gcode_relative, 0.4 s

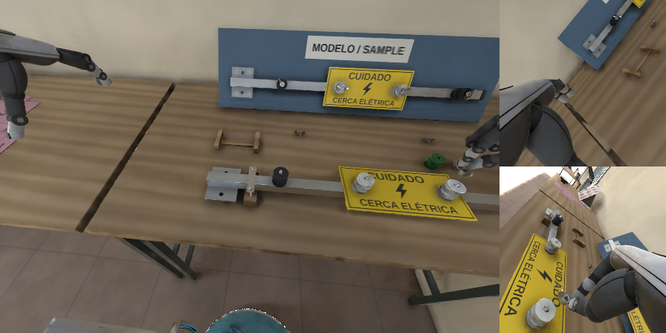R 453 -369 134, 5 20 -98, 36 91 20, 0, tips 15 40 124, 16 52 126, 6 44 63. L 432 341 212, -1 0 -100, -97 26 1, 96, tips 15 33 110, 21 -126 110, 4 -126 112. Base. Head 6 51. Camera 178 8 413, 62 6 -78, 10 -99 0

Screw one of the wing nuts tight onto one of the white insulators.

T1 G91 G1 X-6.3 Y-0.3 Z-9.2 A-0.2 B0.0 C0.4 S0.0
